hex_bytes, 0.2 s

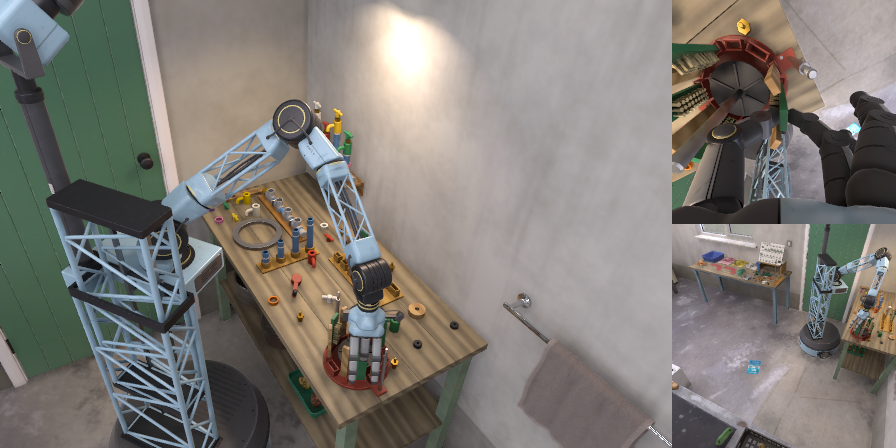R 131 1126 914, 0 100 -5, -3 -5 -100, 3, tips 0 -15 175, 30 94 176, 0 11 177, -30 94 176. Base. Camera 1291, 3 59 80, 100 -5 0

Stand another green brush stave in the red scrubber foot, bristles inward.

8027FF80E800800800FC880073185A80080080080094289A800800800800800800
